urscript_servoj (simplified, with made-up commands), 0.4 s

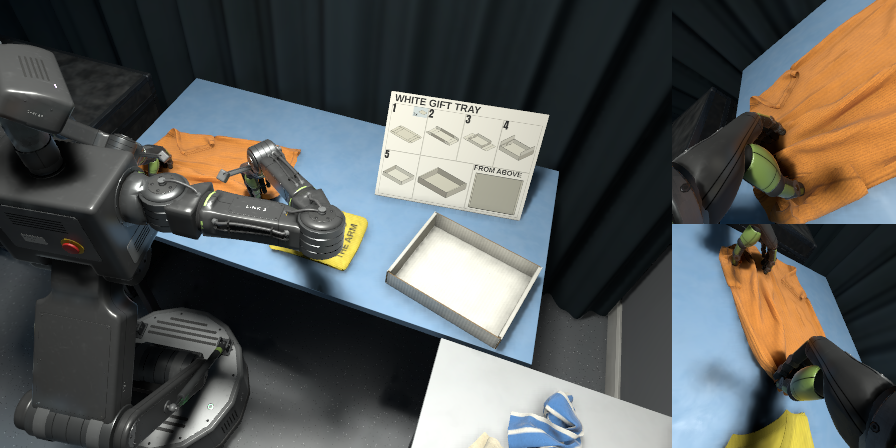R joints 86 95 -98 138 78 -51 4, 314 -291 881, -6 -9 -99, 75 65 -11, 0, tips 12 43 124, 21 50 125, 1 52 126, -12 47 122, -27 49 109. L joints 72 23 -97 126 -148 97 -77, 376 23 825, -1 0 -100, -100 -2 1, 79, tips 15 0 125, 21 -93 125, 4 -93 126, -13 -94 122, -27 -95 107. Torso joints 375. Base. Camera -549 -674 1892, 62 11 -78, 20 -98 1
right: servoj([1.5008, 1.6505, -1.7038, 2.4048, 1.3603, -0.8969, 0.0669])
right: rq_move(255)
right: set_thumb([0.012, 0.043, 0.124])
right: set_index([0.021, 0.050, 0.125])
right: set_middle([0.001, 0.052, 0.126])
right: set_ring([-0.012, 0.047, 0.122])
right: set_little([-0.027, 0.049, 0.109])
left: servoj([1.2498, 0.4083, -1.6936, 2.1921, -2.5762, 1.6964, -1.3462])
left: rq_move(46)
left: set_thumb([0.015, 0.000, 0.125])
left: set_index([0.021, -0.093, 0.125])
left: set_middle([0.004, -0.093, 0.126])
left: set_ring([-0.013, -0.094, 0.122])
left: set_little([-0.027, -0.095, 0.107])
set_torso([0.375])
set_base([0.000, 0.000, 0.0000])

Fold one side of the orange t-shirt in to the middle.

right: servoj([1.5003, 1.6507, -1.7044, 2.4046, 1.3595, -0.8960, 0.0672])
right: set_thumb([0.020, 0.078, 0.105])
right: set_index([0.018, 0.030, 0.115])
right: set_middle([0.005, 0.039, 0.119])
left: servoj([1.3234, 0.4017, -1.6957, 2.2168, -2.5016, 1.7049, -1.3178])
left: rq_move(47)
left: set_thumb([0.015, 0.000, 0.124])
left: set_index([0.021, -0.093, 0.126])
left: set_ring([-0.013, -0.094, 0.121])
set_base([0.000, 0.000, 0.0003])
